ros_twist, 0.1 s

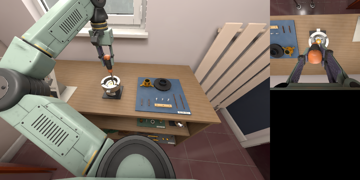R 665 149 266, 0 0 -100, 9 100 0, 31. Base. Camera 235 1 521, 67 1 -74, 1 -100 0

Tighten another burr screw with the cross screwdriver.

twist: {linear: {x: 0.002, y: 0.007, z: -0.005}, angular: {x: -0.01, y: 0.00, z: 2.22}}
gripper: {position: 0.021}
cmd_vel: {linear: {x: 0.000, y: 0.000}, angular: {z: 0.00}}
